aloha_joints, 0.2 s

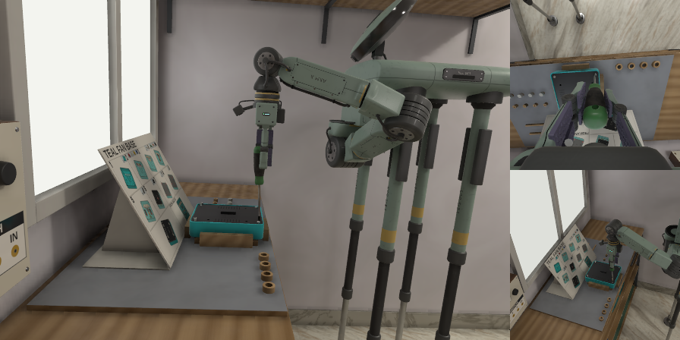R joints -101 109 65 109 63 106 -12, 530 273 1004, -1 0 -100, 7 100 0, 31. Torso joints 586. Base. Camera 600 1152 1144, -5 -98 -19, -100 4 6
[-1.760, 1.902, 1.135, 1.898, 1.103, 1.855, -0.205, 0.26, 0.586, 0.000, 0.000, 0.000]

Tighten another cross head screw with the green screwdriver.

[-1.759, 1.892, 1.137, 1.903, 1.114, 1.852, 0.309, 0.19, 0.585, 0.000, 0.000, 0.000]
